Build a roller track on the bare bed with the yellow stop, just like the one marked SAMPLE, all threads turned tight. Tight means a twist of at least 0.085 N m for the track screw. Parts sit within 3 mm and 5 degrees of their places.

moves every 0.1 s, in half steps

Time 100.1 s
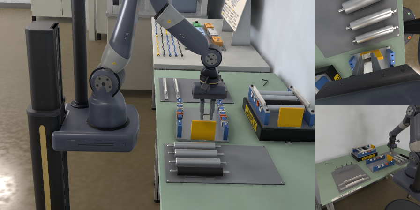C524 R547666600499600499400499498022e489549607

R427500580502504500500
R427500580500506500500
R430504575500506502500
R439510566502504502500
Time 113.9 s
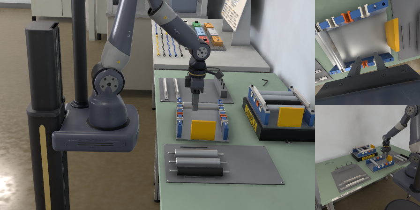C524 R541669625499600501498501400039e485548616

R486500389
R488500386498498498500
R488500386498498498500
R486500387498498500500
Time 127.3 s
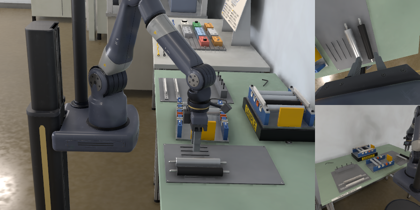C524 R535665545499600500503500400039e487552586

R498456500
R500472500
R500488500
R500496500
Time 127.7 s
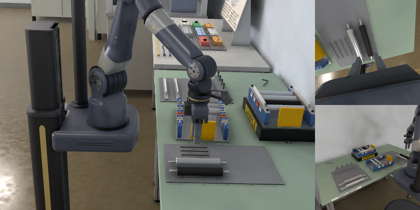C524 R535659545499600501503501400039e484551589

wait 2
R498490500
R498480500
R500462500
R500448500
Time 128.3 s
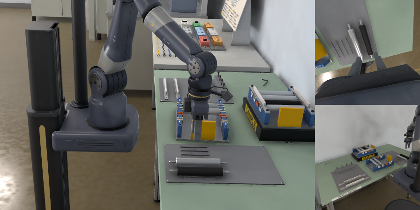C524 R535655545499600501503501400039e483550591

R498440500
R500442500
R500456500
R500472500
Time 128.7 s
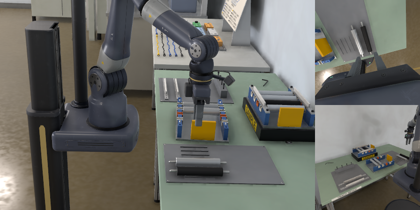C524 R535643545499600500503500400039e478548594

hold
hold
hold
hold
R498510500
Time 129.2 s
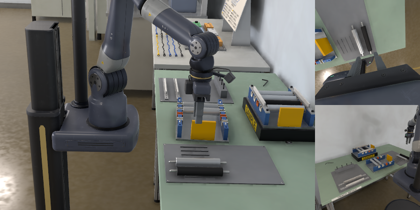C524 R535642545499600501503501400039e478548595

R498526500
R500550500
R500572500
R500590500
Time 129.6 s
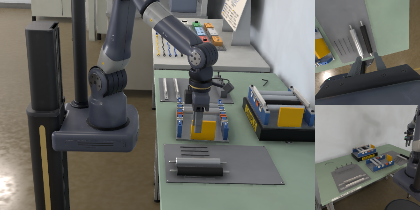C524 R535652545499600501503501400039e482549591

R498598500
R498594500
R498582500
R498556500
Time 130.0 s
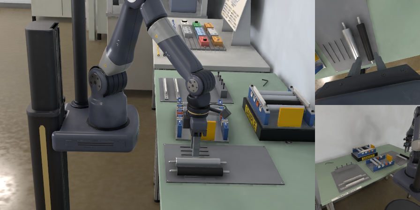C524 R535672545499600501503501400039e490554584

R498534500
R500514500
hold
hold
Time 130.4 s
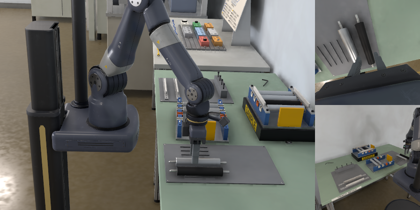C524 R535677545499600501503501400039e493556582

R500508500
R500518500
R500530498
R498540498
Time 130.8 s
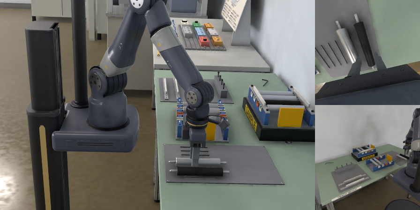C524 R535681544499600501503501400039e495557580

R498542498
R500538500
R500528502
R498520502
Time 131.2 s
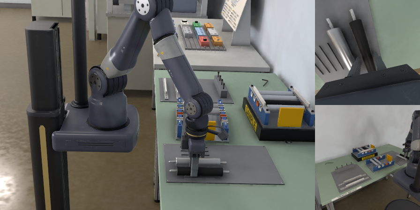C524 R535689544499600501503501400039e499561576

R498510500
hold
hold
R500498500500500500461
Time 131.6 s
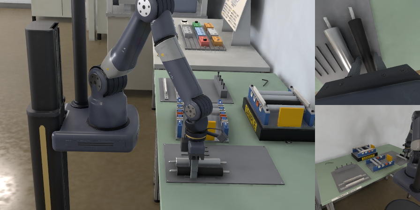C524 R535690544499600501503501400039e500562575

hold
hold
hold
hold
hold
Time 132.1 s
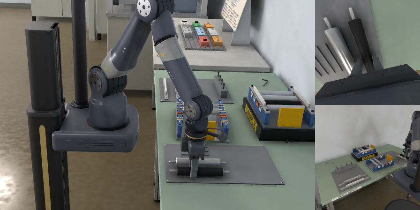C524 R535690544499600501503501400029e500562575

R498486500
R498470502
R500442502
R501420508
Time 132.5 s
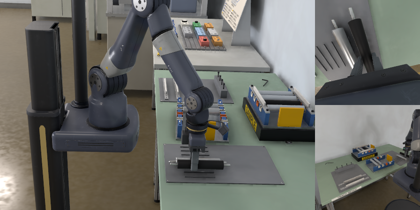C524 R535682544499600501503501400029e496559578

R503410526
R503414550
R505436576500502498500
R509464596
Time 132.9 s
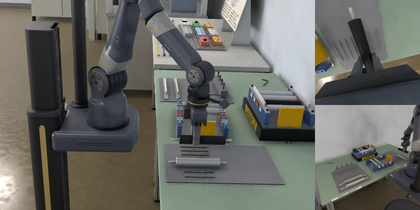C524 R536666557500600500502500400029e486551591

R511484606502502498500
R511494608501502496500
R509500610
R510500612502502498500
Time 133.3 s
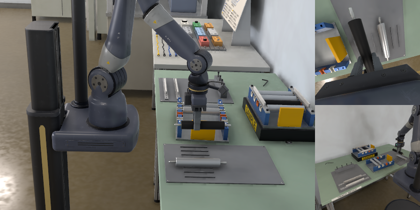C524 R538665581501600499501499400029e482548601

R509500610502504498500
R511498610501504496500
R511498610
R509500610502502498500
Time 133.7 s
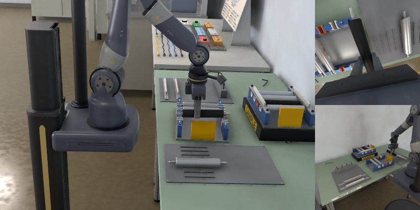C524 R541665604503600499499499400029e480547609

R510500612502502498500
R509500608504502497500
R510504602503502495500
R510512590
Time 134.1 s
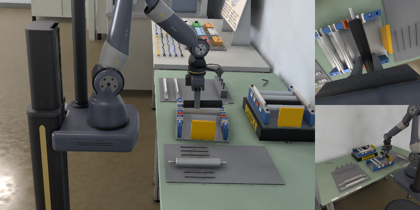C524 R543666626506600499497499400029e481547615

R508526568
R505538540
R503538518
R501530506
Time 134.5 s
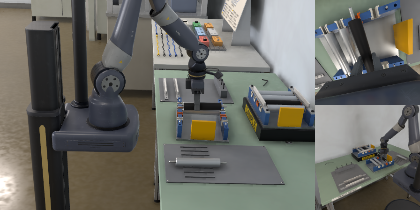C524 R544673634506600499497499400029e488549619

R500516500
hold
R500498498500502498500
hold
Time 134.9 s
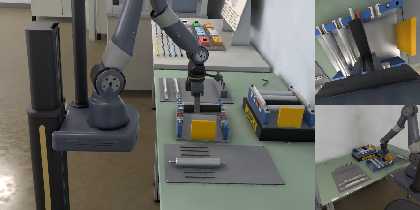C524 R544675634506600499496499400029e490550620

hold
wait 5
R499502496
R499506494
R499508496
